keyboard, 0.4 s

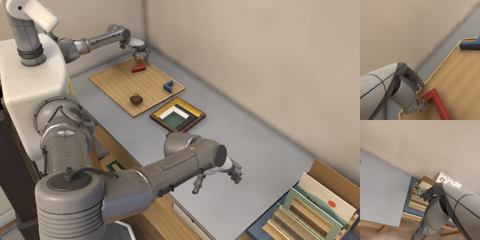R 109 817 597, 0 100 0, 91 0 42, 104, tips 9 -10 133, 25 112 135, 6 113 135, -11 113 131. L -205 1130 1676, 8 100 3, -92 8 -39, 33, tips 15 -26 134, 26 -75 136, 6 -75 135, -11 -44 71. Base. Camera 1194, 1 69 72, 100 -1 0

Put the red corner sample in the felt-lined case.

L> d1 f9 s1
